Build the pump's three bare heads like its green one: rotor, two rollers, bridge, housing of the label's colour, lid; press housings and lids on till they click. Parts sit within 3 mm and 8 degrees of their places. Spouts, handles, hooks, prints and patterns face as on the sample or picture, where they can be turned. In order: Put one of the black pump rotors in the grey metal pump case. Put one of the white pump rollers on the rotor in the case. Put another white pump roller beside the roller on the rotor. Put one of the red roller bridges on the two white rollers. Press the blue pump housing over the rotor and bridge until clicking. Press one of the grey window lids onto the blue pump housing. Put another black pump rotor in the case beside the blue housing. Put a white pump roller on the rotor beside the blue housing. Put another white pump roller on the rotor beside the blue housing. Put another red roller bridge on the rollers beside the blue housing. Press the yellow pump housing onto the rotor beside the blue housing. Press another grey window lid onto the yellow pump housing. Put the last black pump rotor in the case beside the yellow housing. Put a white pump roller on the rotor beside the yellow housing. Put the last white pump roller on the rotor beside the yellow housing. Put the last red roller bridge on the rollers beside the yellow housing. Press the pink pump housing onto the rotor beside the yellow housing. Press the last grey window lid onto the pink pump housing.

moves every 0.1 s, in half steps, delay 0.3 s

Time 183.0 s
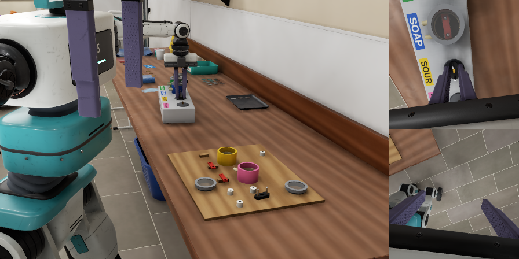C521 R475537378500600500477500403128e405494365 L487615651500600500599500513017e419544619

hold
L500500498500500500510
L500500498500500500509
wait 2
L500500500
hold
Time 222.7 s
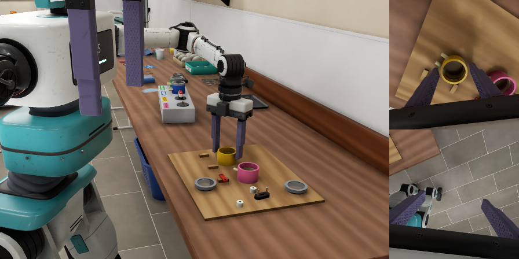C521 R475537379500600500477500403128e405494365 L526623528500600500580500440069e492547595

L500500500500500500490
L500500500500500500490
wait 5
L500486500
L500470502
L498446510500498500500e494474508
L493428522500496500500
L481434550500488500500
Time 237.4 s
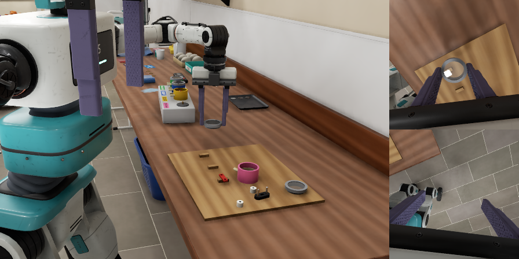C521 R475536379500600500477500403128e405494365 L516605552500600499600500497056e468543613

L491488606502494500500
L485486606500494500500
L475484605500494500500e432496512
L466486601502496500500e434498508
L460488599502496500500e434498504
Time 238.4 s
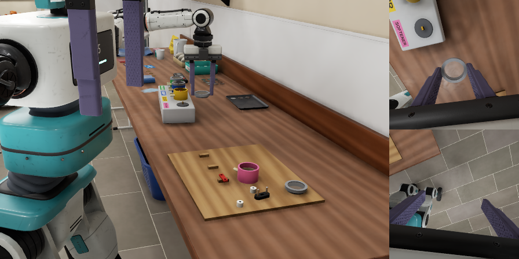C521 R475536379500600500477500403128e405493364 L505598610501600499600499507056e429539620

L454490597
L454492597502496500500
L458500591e490502498
L464510577e496506500
L477520547
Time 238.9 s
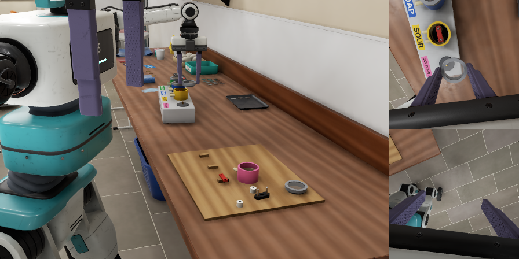C521 R475537379500600500477500403128e405494364 L493595637500600499599500512056e420538619

L492524518
L500516504
hold
hold
hold
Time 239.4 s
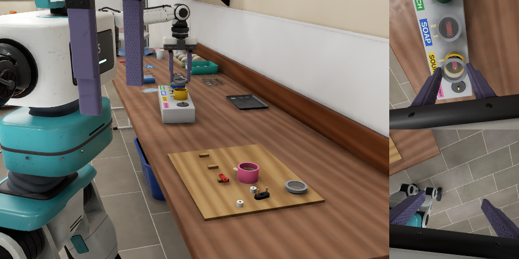C521 R475536379500600500477500403128e405494365 L486599652500600500599500513056e419539619

L500514500
L502526500
L502528498
L500526498
L498524500
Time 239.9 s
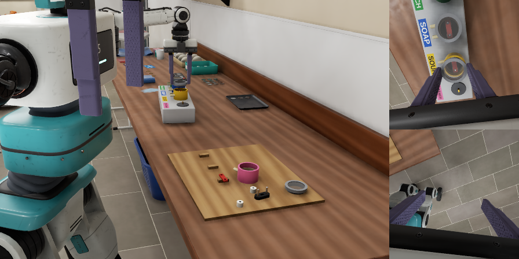C521 R475537379500600500477500403128e405494365 L487602652500600500599500513056e419539619

L500522500
L500522500
L500528500
L500528500
L500526500
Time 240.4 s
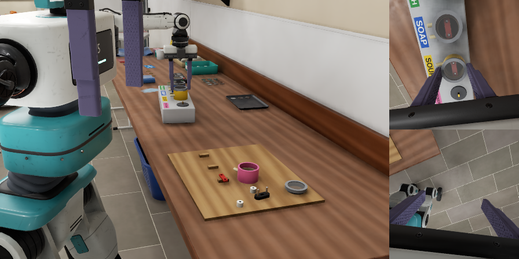C521 R475537378500600501477501403128e405494365 L487606651501600500599499513056e419539619

L500514500
L498502500
L500498500
hold
hold
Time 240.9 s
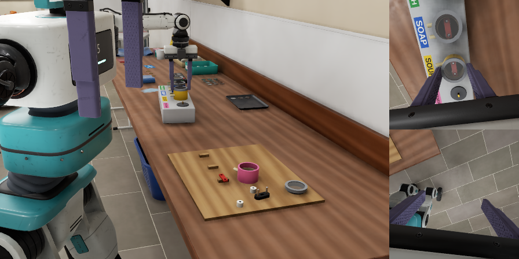C521 R475537379500600500477500403128e405494365 L487606651500600500599500513056e419539619

hold
L500498500500500500510
hold
hold
hold
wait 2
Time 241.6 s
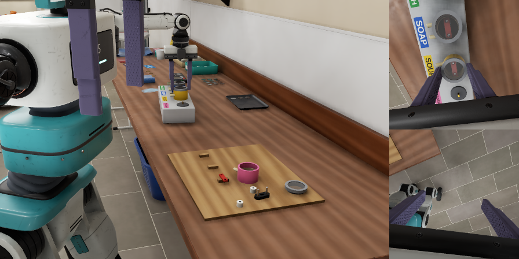C521 R475536379500600500477500403128e405494365 L487606651500600500599500513066e419539619

L500488498
L502474494500500500488
L509468470
L519470442
L528482417498498500500e500504500
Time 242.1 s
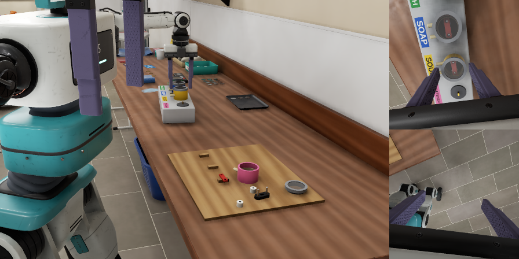C521 R475536379500600500477500403128e405494365 L487603651500600500599500513066e419539619

L532494405498496500500e506510502
L534500399500494500500
L535502399500494500500
L535502399498494500500
L535502399498492500500
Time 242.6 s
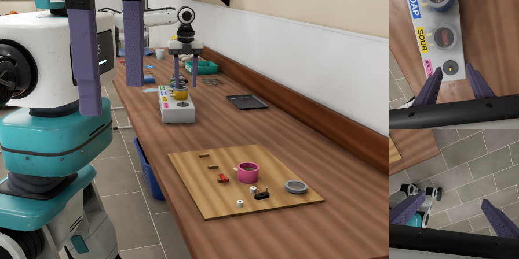C521 R475536379500600500477500403128e405494365 L494599628500600500599499516054e420539619

L534504399498492500500
L534506399498494500500
L534508399498494500500
L534508399498492500500
L534508399498492500500
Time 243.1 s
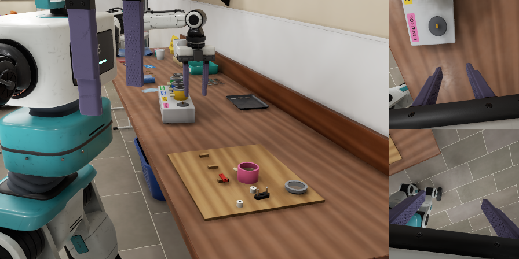C521 R475536379500600500477500403128e405494365 L504600600500600500598500522054e431539621

L534510399498494500500
L535510399498494500500
L535510399500492500500
L534510401500492500500
L534510401498494500500e593508462
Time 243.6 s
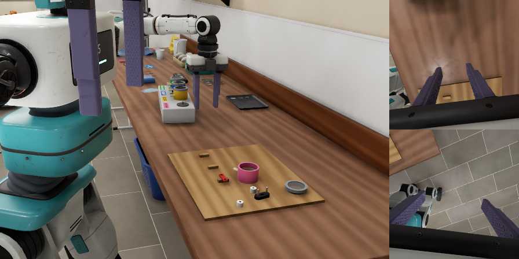C521 R475536379500600500477500403128e405494365 L513603572500600500596500528054e454541618

L534508399498494500500e593500454
L535508399500492498500e589502446
L536510401500492498500e584508438
L534510401498494500500e578512432
L534510399498494500500e574510424
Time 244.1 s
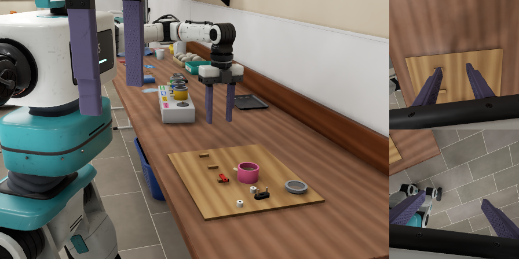C521 R475537379500600500477500403128e405494365 L522605543500600500594500535054e481543606

L534508399498494498500
L534510401500494498500
L534510401500492500500
L535510399498492498500
L534510399498494498500
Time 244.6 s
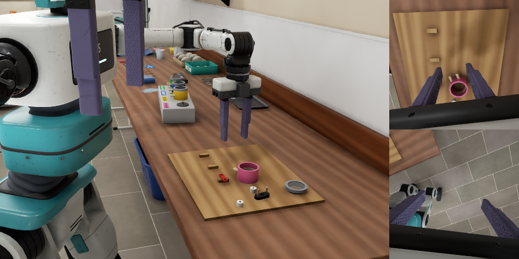C521 R475537379500600500477500403128e405494364 L531608515500600500591500541054e501546584

L534510401e534498401
L536510401500496498500
L532516409
L526524425
L517528456
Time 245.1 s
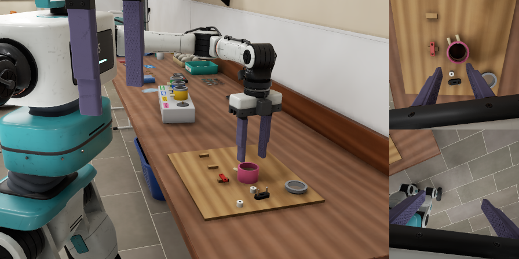C521 R475537379500600500477500403128e405494365 L541611487499600501589500546054e511547556

L508528484
L504516498
hold
hold
L500512500
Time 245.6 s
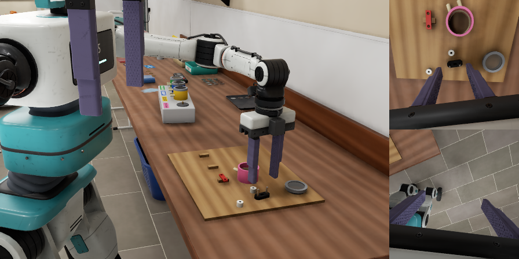C521 R475536379500600500477500403128e405494365 L544617476500600500589500547054e512550544

L502528500
L502544500
L502550500
L500542502
L500526500
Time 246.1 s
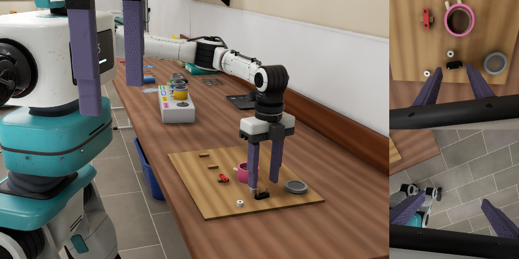C521 R475537379500600500477500403128e405494365 L545623476500600500589500546054e512553544

L500512500
hold
L500500500
L500500500500500500460
L500500500500500500460
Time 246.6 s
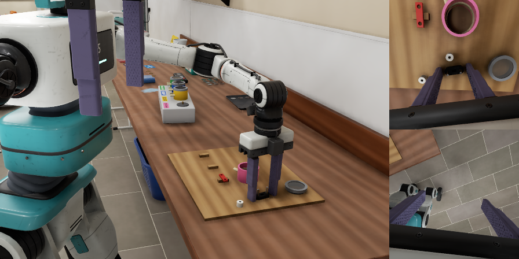C521 R475537379500600500477500403128e405494365 L545629476500600500589500546054e511556543

L500500500500500500460
L500500500500500500460
L500500500500500500490
L500500500500500500490
L500500500500500500490
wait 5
L500486500
L500470502e504478504
L498448510
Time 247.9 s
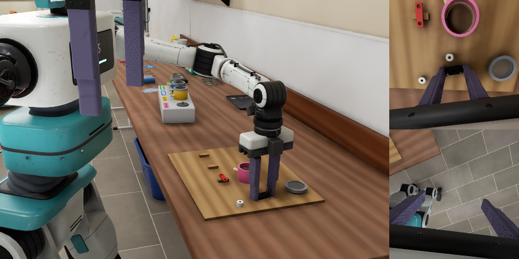C521 R475537379500600500477500403128e405494365 L545629476500600500589500546041e511556543

L493432522500498500500
L483438550500494502500
L476456581500490502500
L472474595500484502500
L470484599500478502500
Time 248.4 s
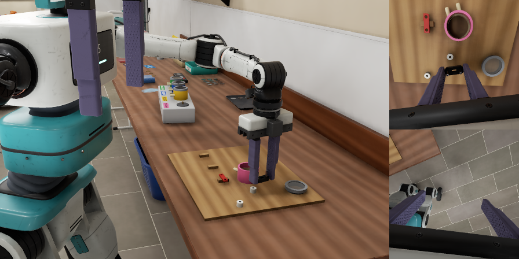C521 R475537378500600500477500403128e405494365 L542614485501600500587500549041e512549551

L468490601500476502500e466492597
L468490601500474502500e460488593
L470490601502474502500
L470490601502474502500
L468490601500474502500
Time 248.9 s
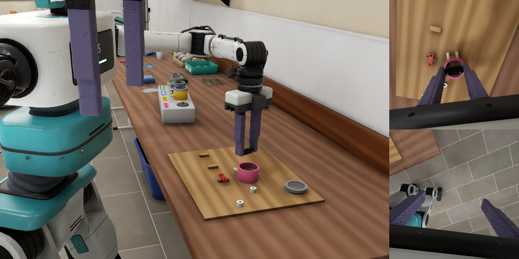C521 R475537379500600500477500403128e405494365 L535610509501600499576500565041e504547579

L468488601500474502500
L468488599502474500500
L468490597502474500500
L466490597500474502500
L464488599500474502500
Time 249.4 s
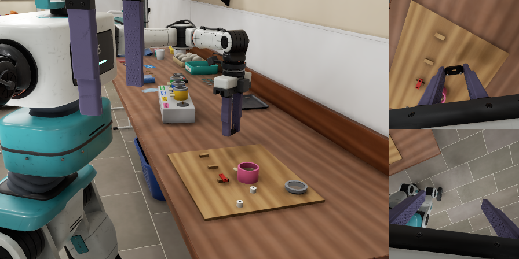C521 R475536379500600500477500403128e405494365 L527607538501600499557500582041e486545601

L462488599502476502500
L462488597502476500500
L462488595500474500500
L460490595500474502500
L460490597502474502500
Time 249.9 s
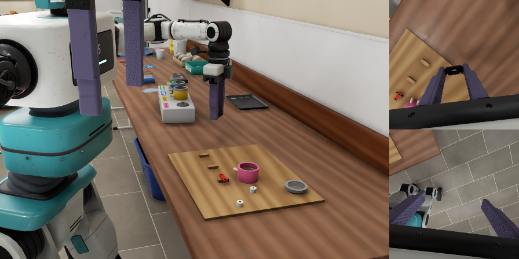C521 R475537379500600500477500403128e405494365 L517604565501600500536500593041e461542616

L458488597502474500500e414494512
L458488595500474500500e414500506
L458490595500474500500
L458492595502476502500
L458492595502476502500
